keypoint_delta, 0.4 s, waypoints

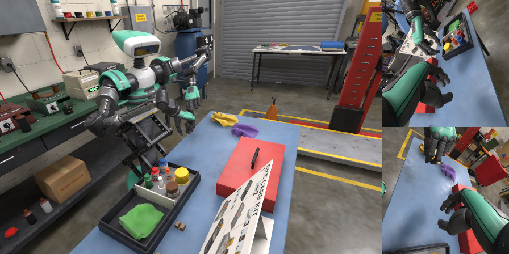R -52 477 798, 0 100 0, 79 0 61, 20, tips 15 29 124, 24 64 126, 6 64 125, -10 40 66, -22 40 60. L -18 469 993, 12 99 -8, 12 7 99, 21, tips 15 -29 124, 23 -65 125, 6 -65 125, -10 -40 66, -22 -39 59. Base. Camera 663, -3 49 87, 100 5 0

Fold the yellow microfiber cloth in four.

R500501499504499503497499498t500500500i500501500m500500500r500500500l500500500 L500500499500501505499500496t500501500m500500500r500500500l500500500 B492576500
